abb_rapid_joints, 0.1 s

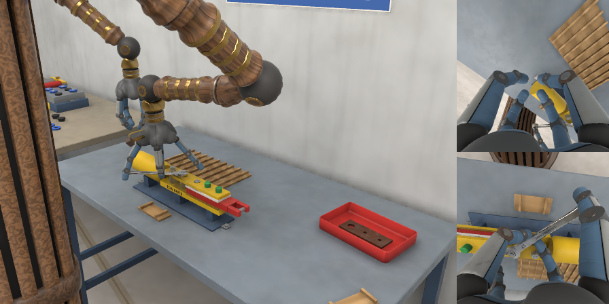R joints 10 53 -107 100 48 -85 48, 416 140 132, 4 -2 -100, 62 78 1, 12, tips 0 -15 178, 117 -10 176, 1 16 178, -129 0 171. L joints 66 94 -133 113 73 -49 -127, 513 423 208, 0 0 -100, 100 2 0, 34, tips 0 27 179, 27 0 179, 0 -27 179, -26 0 179. Torso joints 633. Base. Camera -339 -927 735, 65 65 -38, 71 -71 0
T_ROB_R: MoveAbsJ [9.8,53.1,-107.1,100.4,47.9,-84.6,47.7], vmax, fine, tool0;
T_ROB_R: g_MoveTo 11.7;
T_ROB_R: Set_thumb [0.0,-15.3,178.2];
T_ROB_R: Set_index [116.9,-9.6,176.5];
T_ROB_R: Set_middle [0.8,16.0,178.0];
T_ROB_R: Set_ring [-129.1,0.4,171.0];
T_ROB_L: MoveAbsJ [66.1,93.6,-133.2,113.5,73.3,-49.1,-126.6], vmax, fine, tool0;
T_ROB_L: g_MoveTo 33.9;
T_ROB_L: Set_thumb [0.0,26.8,178.7];
T_ROB_L: Set_index [26.8,0.4,178.8];
T_ROB_L: Set_middle [-0.4,-26.7,178.8];
T_ROB_L: Set_ring [-25.9,0.0,178.8];
Set_torso [632.8];
Set_base [0.0,0.0,0.0];

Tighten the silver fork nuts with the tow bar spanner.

T_ROB_R: MoveAbsJ [9.5,52.5,-106.0,99.7,47.3,-84.9,50.0], vmax, fine, tool0;
T_ROB_R: g_MoveTo 0.5;
T_ROB_R: Set_thumb [0.0,6.6,164.2];
T_ROB_R: Set_index [116.0,-0.1,177.3];
T_ROB_R: Set_middle [-2.2,-15.1,157.0];
T_ROB_R: Set_ring [-129.3,0.4,171.2];
T_ROB_L: MoveAbsJ [66.1,93.6,-133.2,113.4,73.4,-49.1,-126.8], vmax, fine, tool0;
T_ROB_L: Set_thumb [0.0,27.4,178.4];
T_ROB_L: Set_index [26.7,0.5,178.8];
T_ROB_L: Set_middle [-0.5,-26.6,178.7];
T_ROB_L: Set_ring [-26.3,-0.3,178.8];
Set_base [0.1,0.0,0.0];
